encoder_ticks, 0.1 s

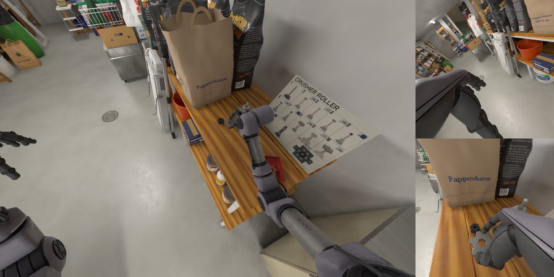R joints 29 11 99 12 -86 45, 627 -311 113, 20 43 -88, 84 -54 -8, 22, tips 13 22 124, 23 72 125, 5 45 63, -12 43 56, -28 40 51. L joints 54 27 96 28 -113 3, 592 425 310, 0 0 -100, -100 0 0, 96, tips 15 12 123, 26 -105 124, 5 -106 125, -16 -106 122, -40 -102 103. Torso joints 801. Base. Camera 226 -25 682, 52 -20 -83, -36 -93 0
2375,2174,3173,2180,1067,2564,22,13,22,124,23,72,125,5,45,63,-12,43,56,-28,40,51,2667,2354,3143,2366,763,2083,96,15,12,123,26,-105,124,5,-106,125,-16,-106,122,-40,-102,103,801,0,0,2048

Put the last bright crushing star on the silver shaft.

2438,2206,3179,2207,1000,2579,7,19,50,116,21,44,116,5,45,63,-12,43,55,-27,40,51,2667,2354,3143,2366,763,2083,96,15,12,123,26,-105,124,5,-106,125,-16,-106,122,-40,-102,103,801,0,0,2048
